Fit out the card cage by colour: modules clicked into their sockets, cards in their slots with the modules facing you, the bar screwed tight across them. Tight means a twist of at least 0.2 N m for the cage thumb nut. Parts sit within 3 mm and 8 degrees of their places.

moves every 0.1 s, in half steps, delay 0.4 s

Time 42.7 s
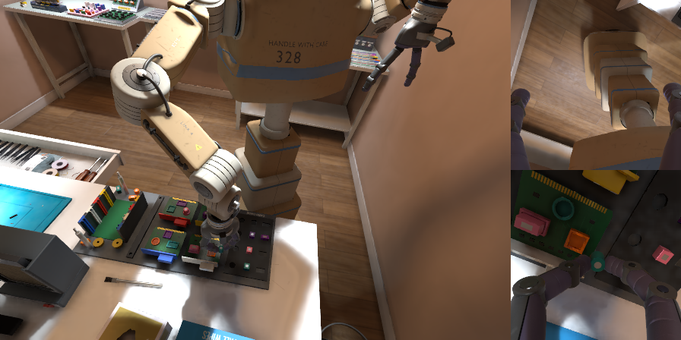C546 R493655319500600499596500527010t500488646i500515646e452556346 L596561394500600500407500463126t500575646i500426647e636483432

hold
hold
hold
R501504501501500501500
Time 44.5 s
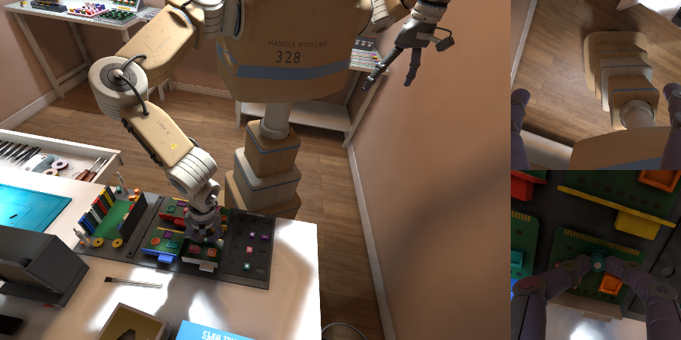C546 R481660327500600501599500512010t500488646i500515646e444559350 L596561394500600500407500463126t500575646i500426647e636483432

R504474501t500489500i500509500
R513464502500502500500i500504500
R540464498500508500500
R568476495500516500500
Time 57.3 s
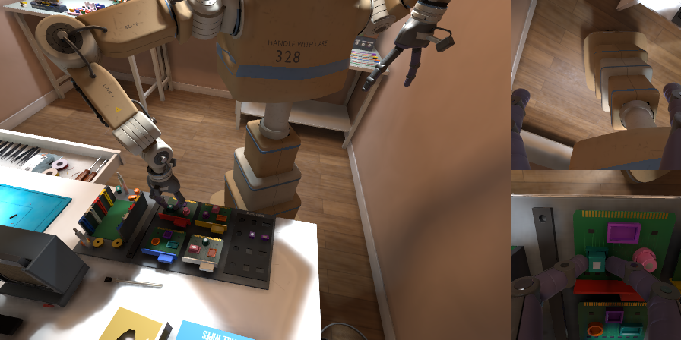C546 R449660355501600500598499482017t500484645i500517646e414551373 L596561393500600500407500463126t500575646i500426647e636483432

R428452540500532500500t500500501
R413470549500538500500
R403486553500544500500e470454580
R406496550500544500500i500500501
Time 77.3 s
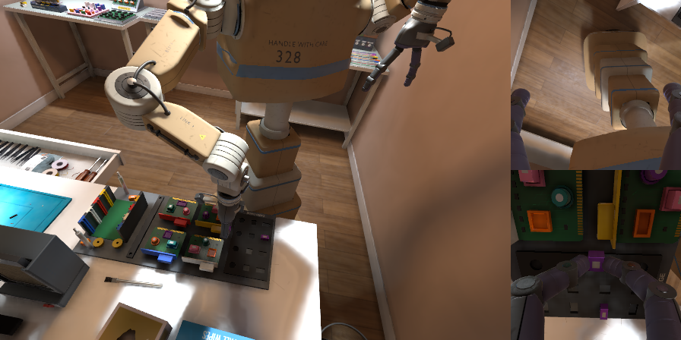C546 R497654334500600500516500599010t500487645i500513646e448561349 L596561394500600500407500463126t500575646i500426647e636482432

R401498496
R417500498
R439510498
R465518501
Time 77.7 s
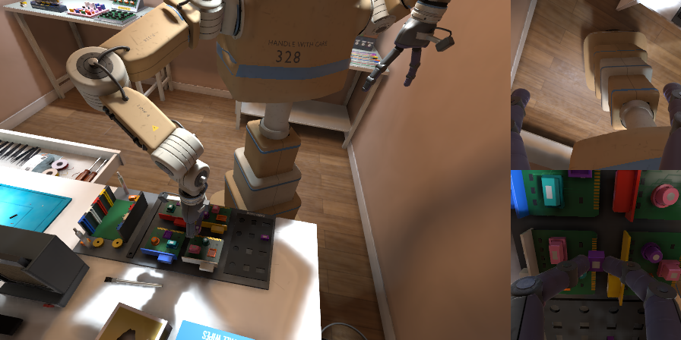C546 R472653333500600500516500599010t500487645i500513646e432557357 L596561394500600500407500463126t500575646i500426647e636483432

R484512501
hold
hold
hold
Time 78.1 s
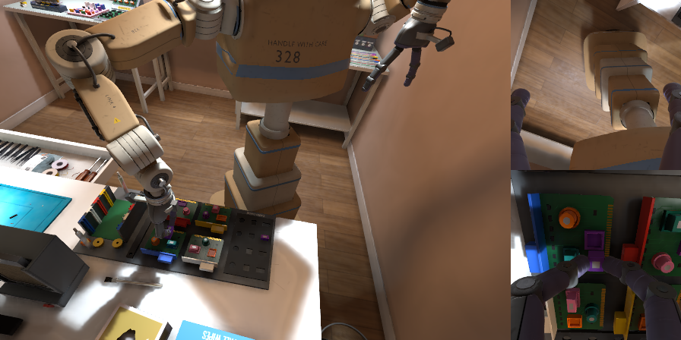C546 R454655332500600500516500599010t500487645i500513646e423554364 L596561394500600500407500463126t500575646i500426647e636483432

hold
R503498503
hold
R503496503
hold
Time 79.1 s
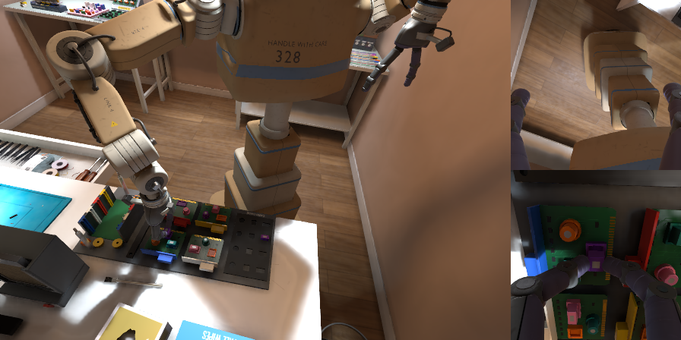C546 R452657332500600500516500599010t500487645i500513646e423555364 L596561394500600500407500463126t500575646i500426647e636483432

R501510501
R501506501
R500504503
hold
hold
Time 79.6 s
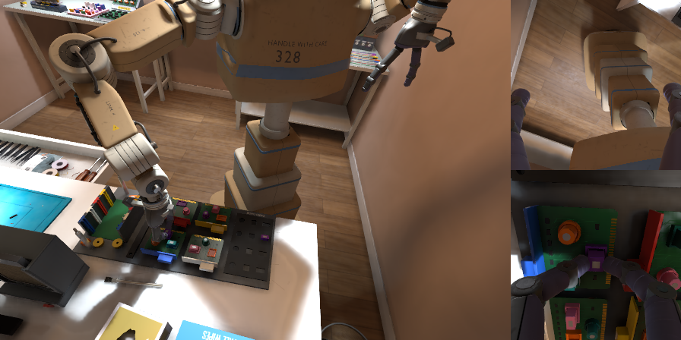C546 R452659332500600500515500599010t500487645i500513646e424556364 L596561393500600500407500463126t500575646i500426647e636483432

hold
R500500503t500508497i500489496
Rt500499500i500499500
Rt500498500i500502500
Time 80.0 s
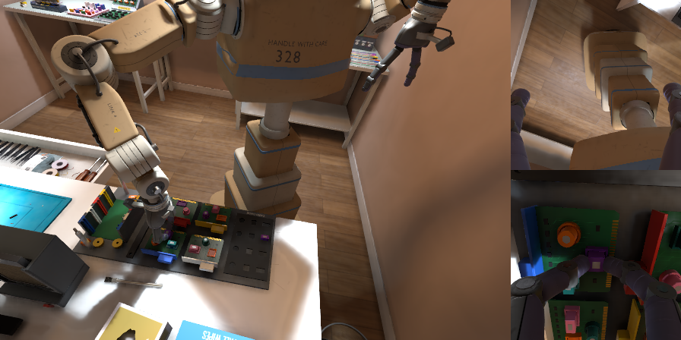C546 R452660332500600500515500599010t500487645i500513646e424556363 L596561394500600500407500463126t500575646i500426647e636483432

R501498504t500496500i500504500
Rt500490500i500510500
R503490503t500489500i500510500
R506474503500502500500t500492500
R516460502500510500500t500497500
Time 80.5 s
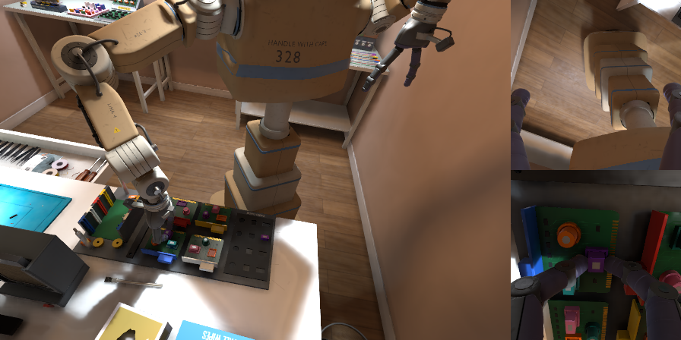C546 R452660332500600500515500599014t500485645i500515646e424557363 L596561393500600500407500463126t500575646i500426647e636483432

R547466502500528500500i500501501e516490482
R581480505500548500500
R603490505500562500500
R613496507500568500500
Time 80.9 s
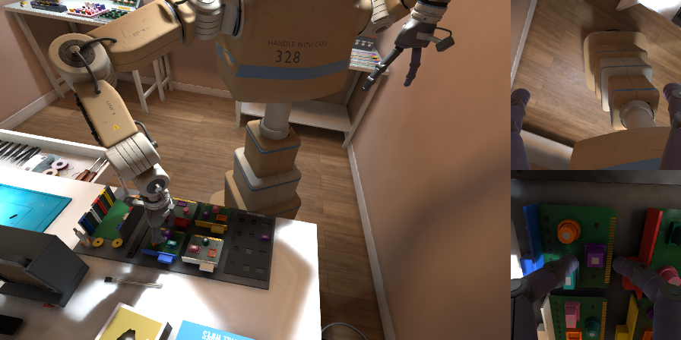C546 R453657332500600500517500599035t500474645i500525646e423556364 L596561393500600500407500463126t500575646i500426647e636483432

R613498507500570500500
R610500507500570500500
R610502507500570500500e591522464
R614502508501570499500e601514466
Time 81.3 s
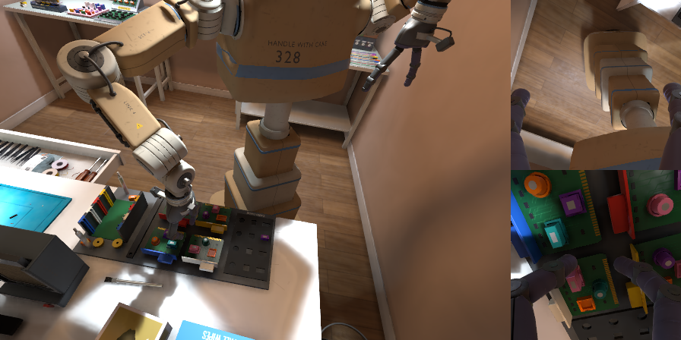C546 R470654332500600500550500587036t500474646i500526647e429556359 L596561393500600500407500463126t500575646i500426647e636483432

R613504507500570500500e605506470
R610506507500568500500e605508478
R606504505500566500500e603504485
R596504506500560500500e596506495
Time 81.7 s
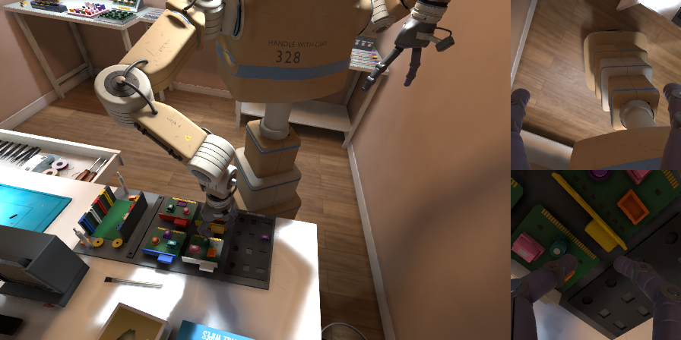C546 R493655333500600500585500552035t500474646i500525647e446562351 L596561393500600500407500463126t500575646i500426647e636483432

R579502504499550499500
R558502505500536500500
R530500504500520500500
hold
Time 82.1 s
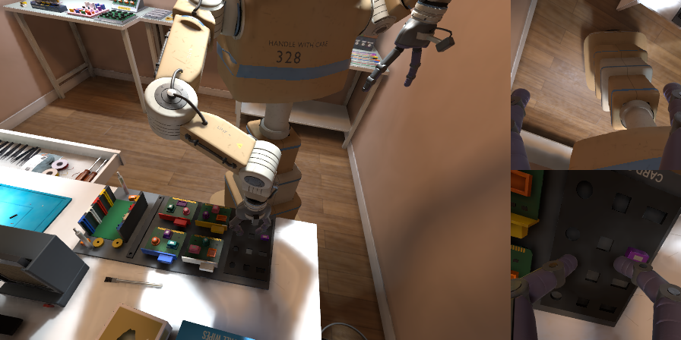C546 R516656334500600500600500507035t500474646i500525647e467564346 L596561394500600500407500463126t500575646i500426647e636483432

hold
hold
hold
hold
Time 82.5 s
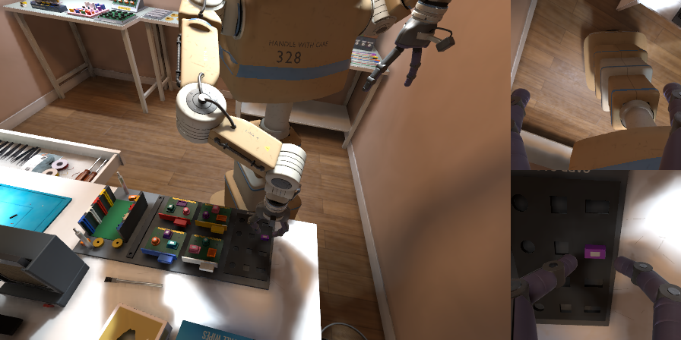C546 R526657334499600500599501485035t500474646i500525647e480565347 L596561394500600500407500463126t500575646i500426647e636483432

R497498500
hold
hold
hold
R499512501
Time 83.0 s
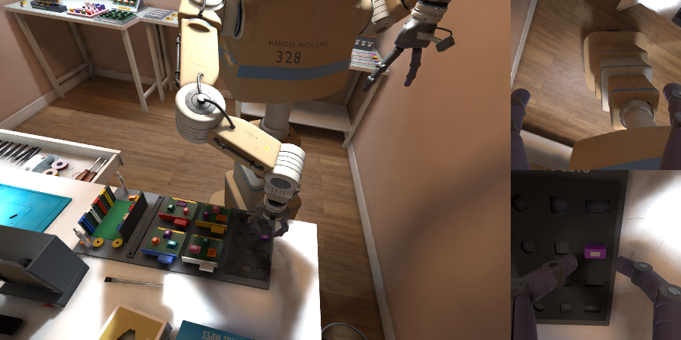C546 R526657334500600500599500485035t500474646i500525647e480565347 L596561394500600500407500463126t500575646i500426647e636483432

R499526501499498499500
R500528503
R500522503
R500512503
hold
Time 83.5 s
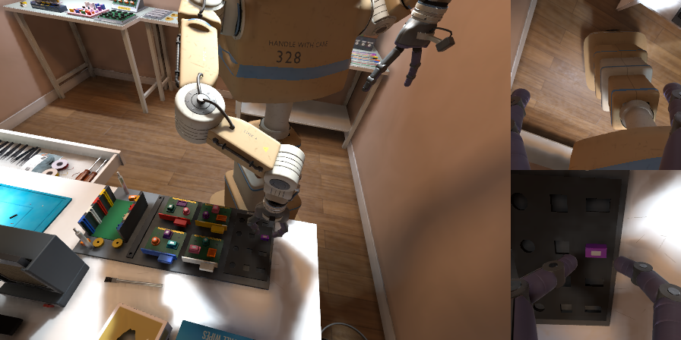C546 R526658334500600500599500485035t500474646i500525647e480566347 L596561394500600500407500463126t500575646i500426647e636483432

hold
hold
hold
Rt500504501i500494500
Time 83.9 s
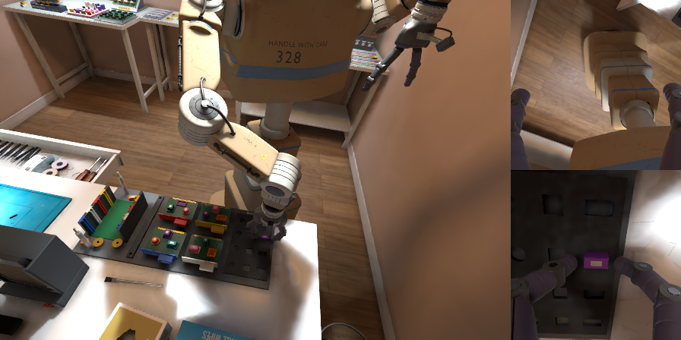C546 R526663334500600500599500486035t500474646i500525647e481569348 L596561394500600500407500463126t500575646i500426647e636483432

hold
Rt500504500i500494499
Rt500506500i500494500
Rt500506500i500494500
Rt500505500
Rt500503499i500494498
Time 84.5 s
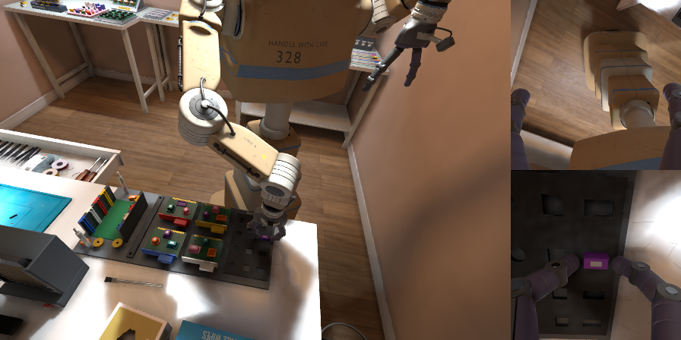C546 R526664334500600500599500486031t500476646i500523647e480569348 L596561394500600500407500463126t500575646i500426647e636483432

Rt500509496i500485494
Rt500515493i500477489
Rt500516493i500476489
R497494503t500517493i500475488
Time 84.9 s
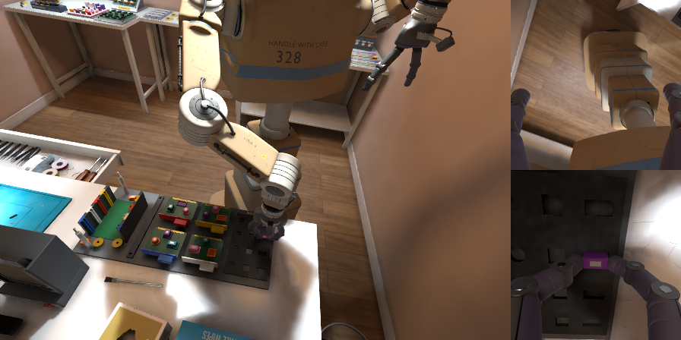C546 R526664334500600500599500486021t500481647i500518648e480569348 L596561394500600500407500463126t500575646i500426647e636483432

R496480504i500475489
R486466508501500501500
R456464518
R425472529500502500500e422480492
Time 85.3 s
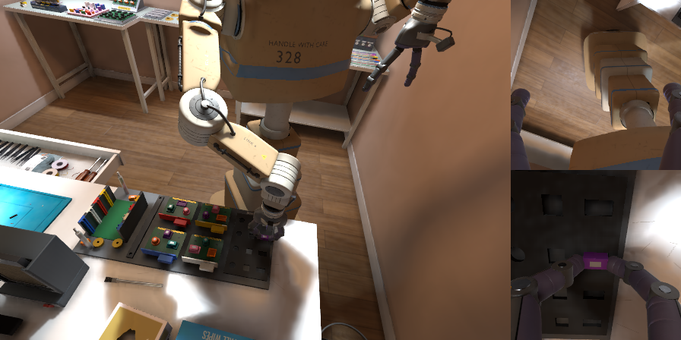C546 R526664334500600500599500486018t500482646i500517646e480569348 L596561394500600500407500463126t500575646i500426647e636483432

R402480540e401474496
R394482543
R389484544503502500500
R392484544
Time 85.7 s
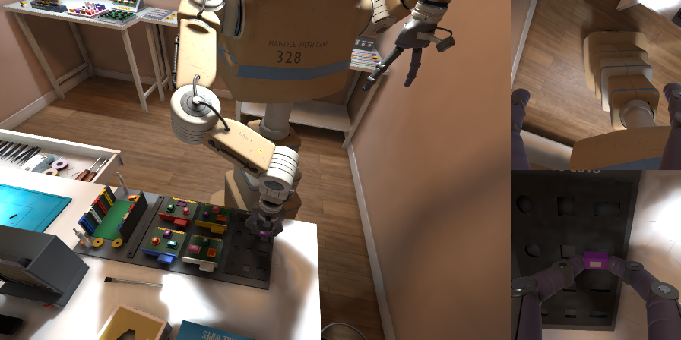C546 R522659335500600500599500486018t500482646i500517646e475567347 L596561394500600500407500463126t500575646i500426647e636483432

R391484546
R392486544
R391488543
R394494543
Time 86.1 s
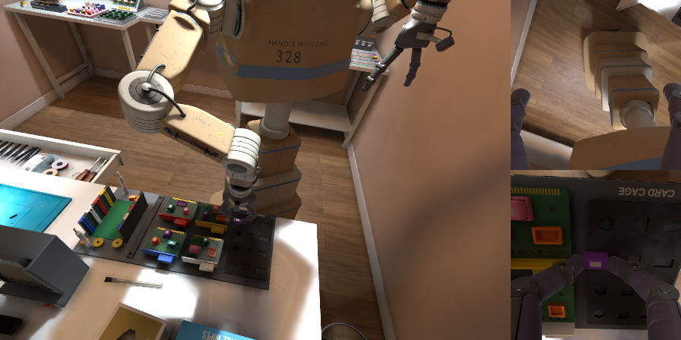C546 R501655343501600500599499485018t500482646i500517646e453562348 L596561394500600500407500463126t500575646i500426647e636482432

R395498542501502501500
R408504537
R430514529
R460520517
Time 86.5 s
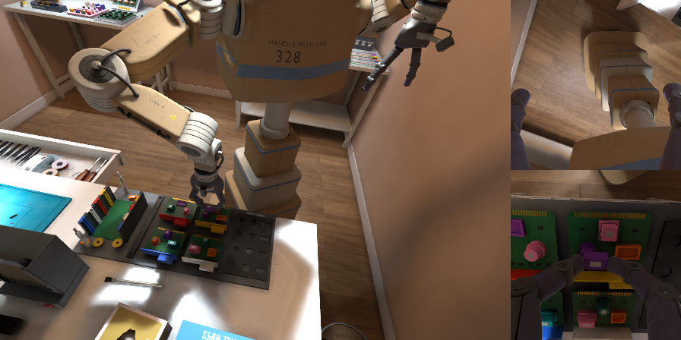C546 R478653352501600500599500485018t500482646i500517646e431558358 L596561394500600500407500463126t500575646i500426647e636483432

R482514510
hold
hold
hold
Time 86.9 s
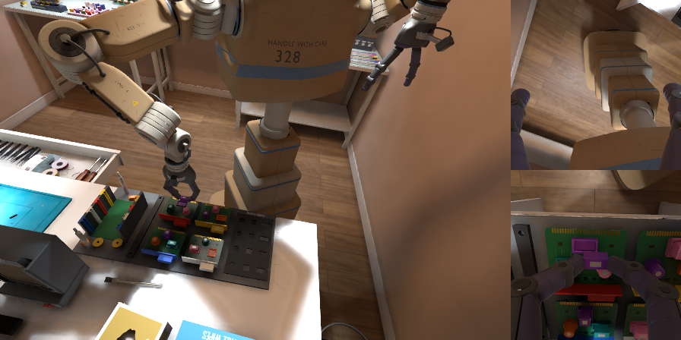C546 R459654360500600501599500484018t500482646i500517646e417552370 L596561394500600500407500463126t500575646i500426647e636483432

hold
hold
R504498501
hold
hold
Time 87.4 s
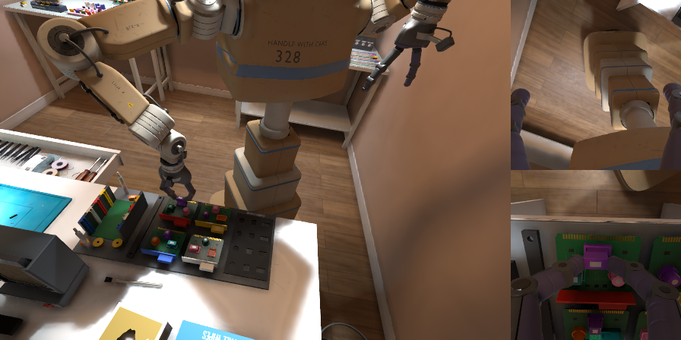C546 R456656361500600501599500484018t500482646i500517646e415552371 L596561393500600500407500463126t500575646i500426647e636483432

hold
R501504501497500500500
R501512501
R501512501
R501510501
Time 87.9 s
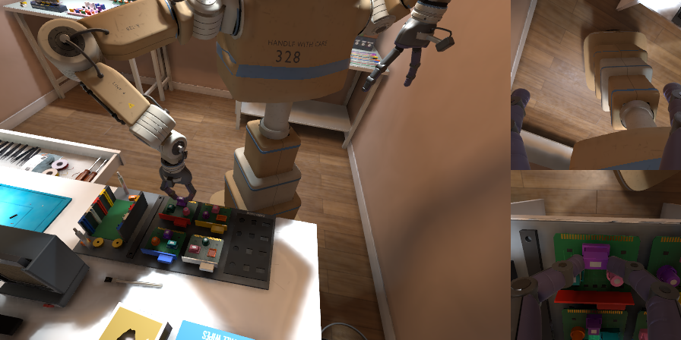C546 R457657360500600501599500484018t500482646i500517646e416552371 L596561393500600500407500463126t500575646i500426647e636483432

R501506501
R500504503
hold
hold
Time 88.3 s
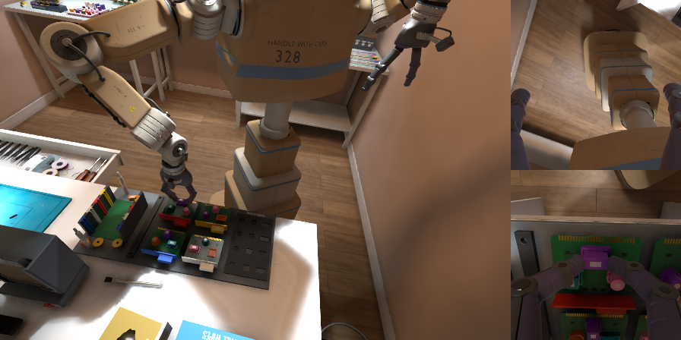C546 R457659360500600500599500484018t500482646i500517646e416553371 L596561394500600500407500463126t500575646i500426647e636483432

Rt500512495i500481492
Rt500504499i500493498
Rt500499500i500501500
R500496503t500497500i500503500
Rt500495500i500505500
R500490503500498500500t500492500i500508500
R496476501500490500500t500495500
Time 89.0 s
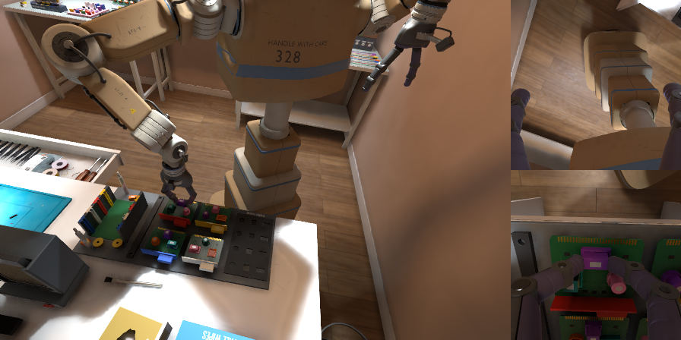C546 R457660360500600500599500484020t500481646i500517647e416554371 L596561394500600500407500463126t500575646i500426647e636483432

R487460504500480500500i500504500
R469454505500456500500
R450454507500434500500
R441458508500422500500
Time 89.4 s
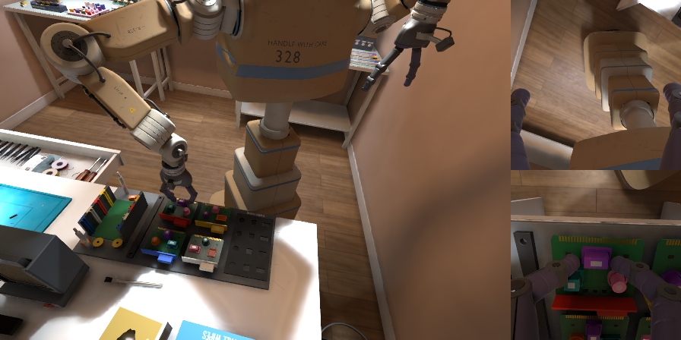C546 R457659360500600500599500485033t500475646i500524647e416554371 L596561393500600500407500463126t500575646i500426647e636483432

R438458508500416500500
R441464508500418500500
R441468508500416500500
R441478508500416500500
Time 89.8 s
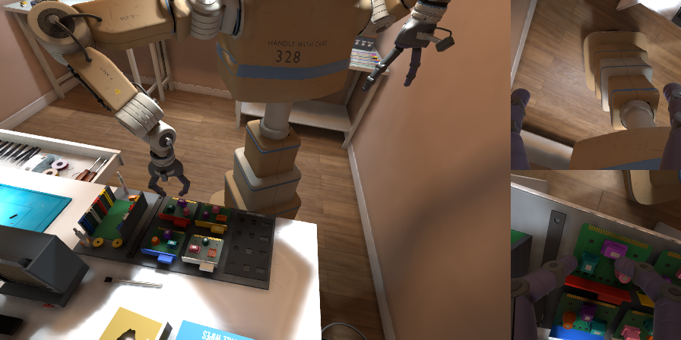C546 R449650361500600500598500521036t500474646i500526647e411547377 L596561394500600500407500463126t500575646i500426647e636483432

R439488509499416501500
R439502509499418501500e490484530
R441514508500418500500e493494521
R445538507500422500500
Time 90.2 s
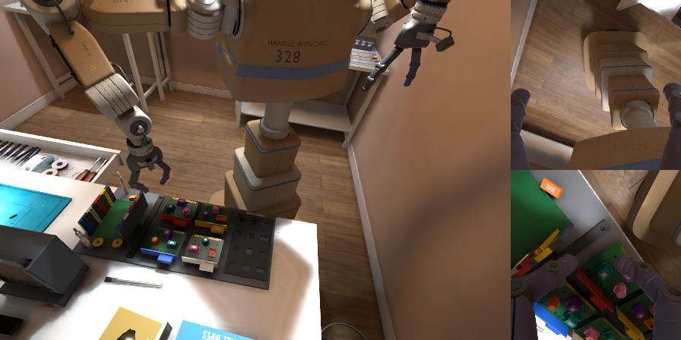C546 R438644362501600500575499566036t500474646i500526647e405539387 L596561394500600500407500463126t500575646i500426647e636483432

R450558507500430500500
R462558507499446501500
R474544505497464500500
R489522506497480500500
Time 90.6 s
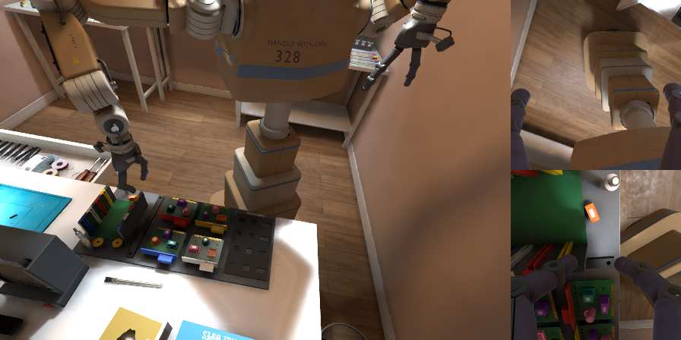C546 R424646364501600501519499598036t500474646i500526647e403535394 L596561394500600500407500463126t500575646i500426647e636483432

R499506504
hold
hold
R500514503501500501500t500505500i500495500
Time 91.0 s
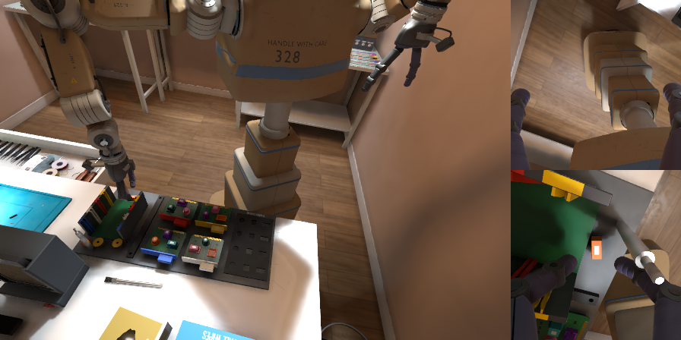C546 R416657364501600501484499599036t500474646i500526647e404538390 L596561393500600500407500463126t500575646i500426647e636483432

R499530501501498501500
R500530500t500505500i500495500
R501516501t500505500i500495500
R501506501t500505500i500495500
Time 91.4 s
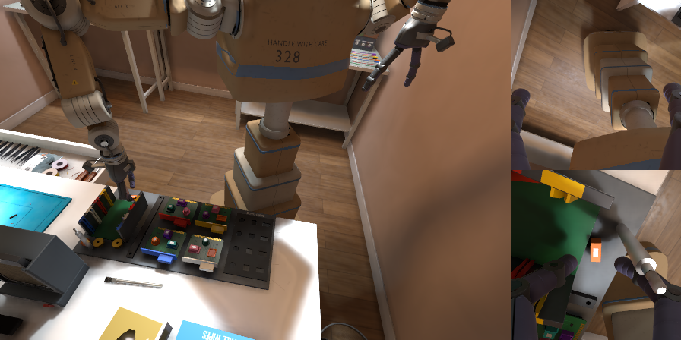C546 R416658365500600500483500599036t500474646i500526647e404539389 L596561394500600500407500463126t500575646i500426647e636483432

R500500503t500505500i500495500
R500500503t500505500i500494500
Rt500505500i500495500
Rt500505500i500494500
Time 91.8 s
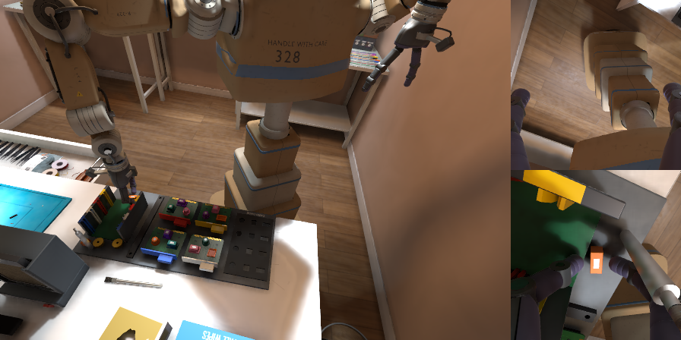C546 R416663364500600501482499598023t500481646i500520647e406542386 L596561393500600500407500463126t500575646i500426647e636483432

R503496503t500505500i500494500
R503494503t500502499i500495498
R501490501t500508496i500486493
R501478501t500514493i500478488
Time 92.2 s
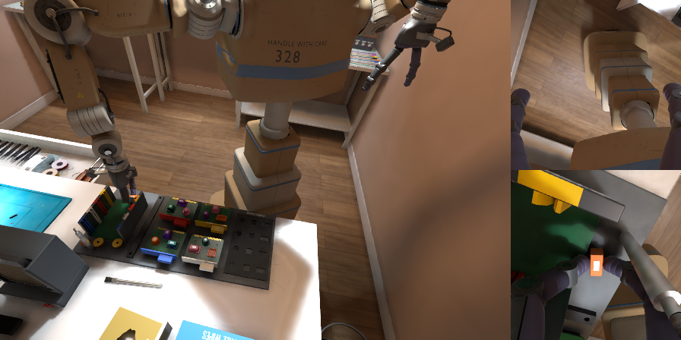C546 R416664364500600501482499598011t500487646i500514647e406543385 L596561394500600500407500463126t500575646i500426647e636483432

R501462501t500516492i500477488
R504438501t500516492
R511418500500502500500
R533412496500504500500
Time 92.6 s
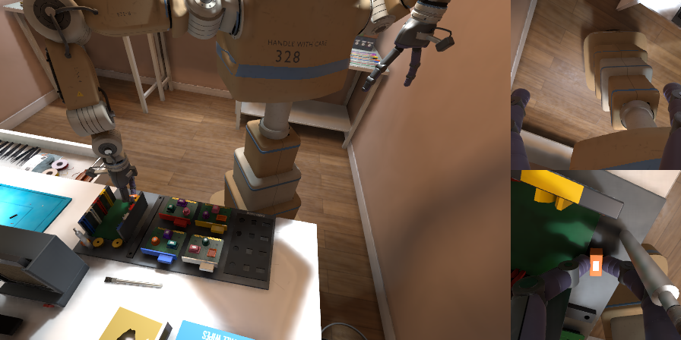C546 R416663364500600501482499598007t500488646i500512646e406542386 L596561394500600500407500463126t500575646i500426647e636483432

R555418491500506500500
R581444485500510500500
R599474481500512500500
R609502480501514499500
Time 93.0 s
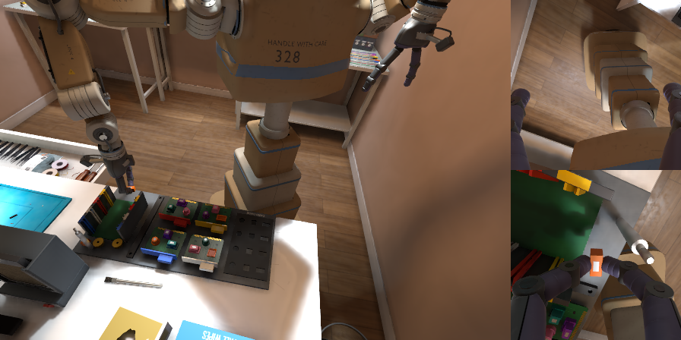C546 R417652364500600501482499598006t500489645i500511646e404536392 L596561394500600500407500463126t500575646i500426647e636483432

R611514478501514499500
R609520480500514500500
R610522481500514500500
R608522481500514500500e569556416
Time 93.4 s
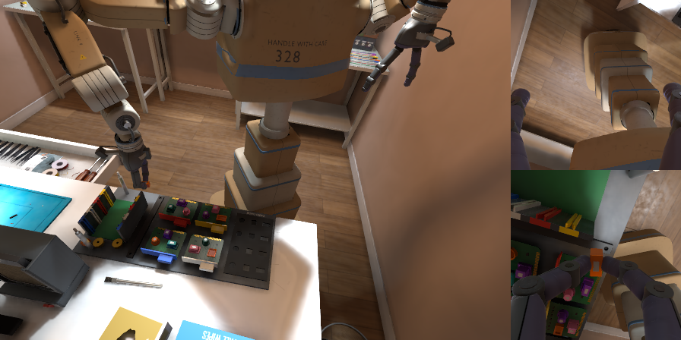C546 R432641361500600500489500599006t500489645i500511646e404535391 L596561394500600500407500463126t500575646i500426647e636483432

R609522480500514500500e578552417
R606520480500512500500
R603520483500512500500
R601520482500512500500
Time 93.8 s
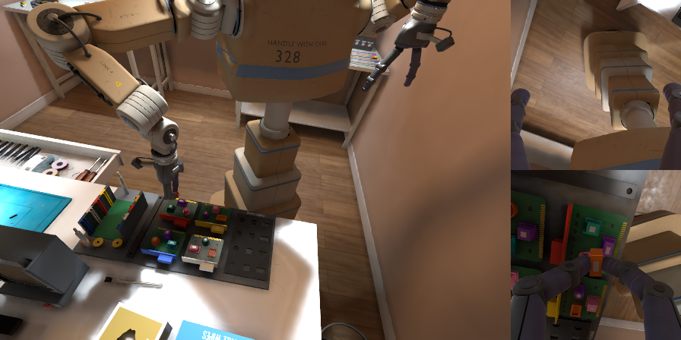C546 R457646356500600500500500600006t500489645i500511646e412547374 L596561393500600500407500463126t500575646i500426647e636483432

R591522484500512500500e587528454
R564526491500508500500e567516468
R537528495e541512482
R514518500499502499500
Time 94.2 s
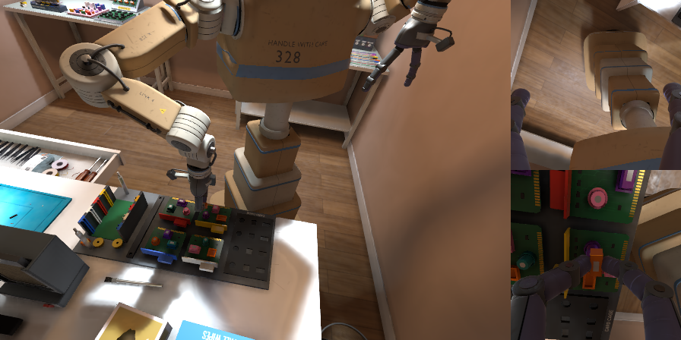C546 R479651351500600501509499600006t500489645i500511646e429558359 L596561393500600500407500463126t500575646i500426647e636483432

hold
hold
hold
hold
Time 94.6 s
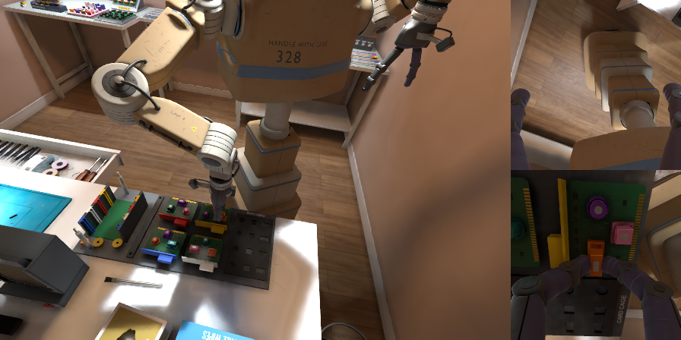C546 R490657348500600501513499599006t500489645i500511646e443562352 L596562393500600500407500463126t500575646i500426647e636483432

hold
hold
R497496503
hold
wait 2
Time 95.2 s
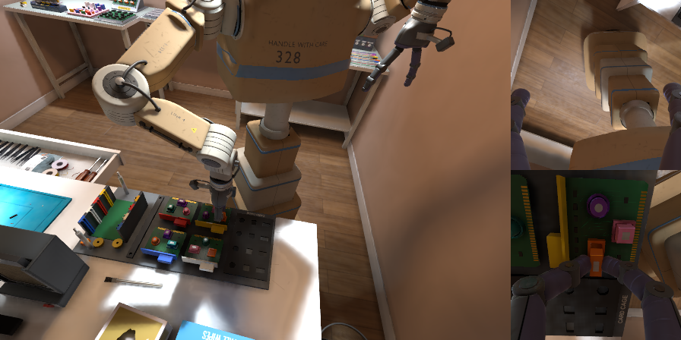C546 R491657348500600501514499599006t500489645i500511646e443563352 L596561393500600500407500463126t500575646i500426647e636483432

R503506503499500501500
R506514503
R503514503
R501510501
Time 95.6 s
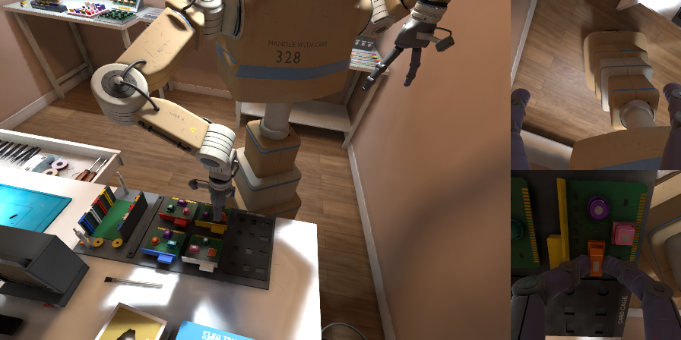C546 R490657348500600501514499599006t500489645i500511646e443563352 L596561394500600500407500463126t500575646i500426647e636483432

R501506501
R501504501
hold
R500500503
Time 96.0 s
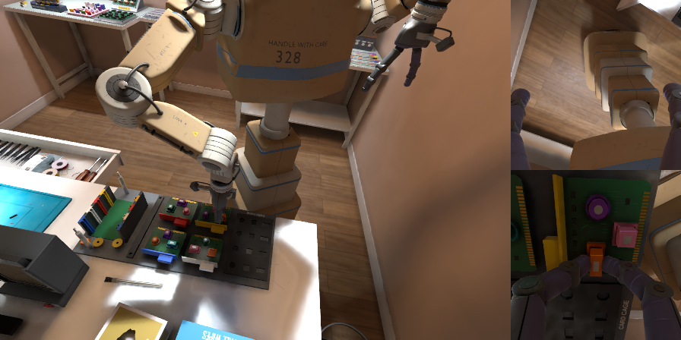C546 R490659348499600500514500599006t500489645i500511646e444564352 L596561393500600500407500463126t500575646i500426647e636483432

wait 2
R500498503t500508497i500488496
Rt500501500i500499500
Rt500498500i500502500
Rt500496500i500504500
R500496503t500494500i500506500
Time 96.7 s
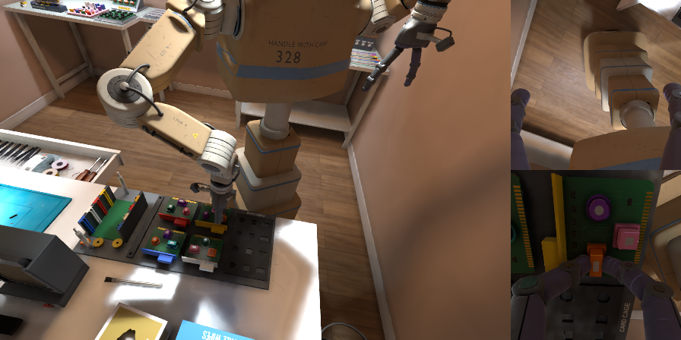C546 R491660348500600500514500599006t500489645i500511646e444565352 L596561394500600500407500463126t500575646i500426647e636483432

R500490503t500494500i500506500
R500472503500502500500i500504500
R492458500500508500500
R462454490499534499500
R431462481499564496500
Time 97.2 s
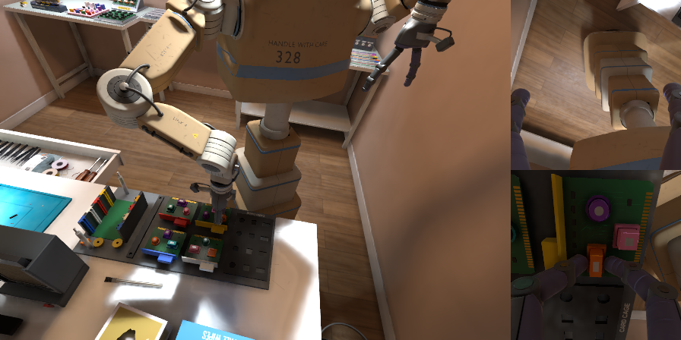C546 R490660348500600500514500599017t500483646i500516647e444565352 L596561393500600500407500463126t500575646i500426647e636483432

R405468475499586496500
R397474472499594496500
R391474472497598497500
R394474472496598499500
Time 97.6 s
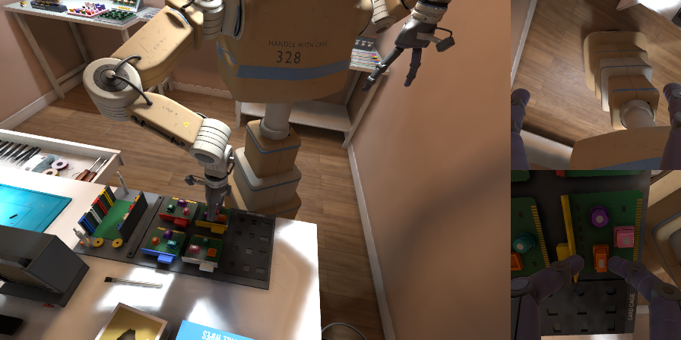C546 R485653347500600500530500595023t500480646i500519647e440561353 L596561393500600500407500463126t500575646i500426647e636483432

R394474472496598499500
R396476471494596497500
R393476471494598500500
R396478474494596503500
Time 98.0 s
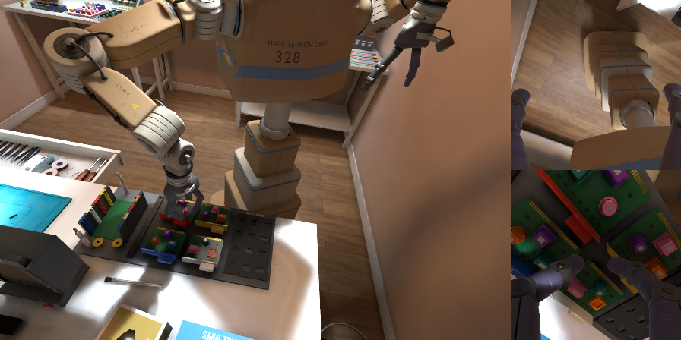C546 R467648342502600497578500562023t500480646i500519647e422554364 L596561394500600500407500463126t500575646i500426647e636483432

R393482471494600503500
R394490469494600503500
R397504472494596503500
R401518474496592504500
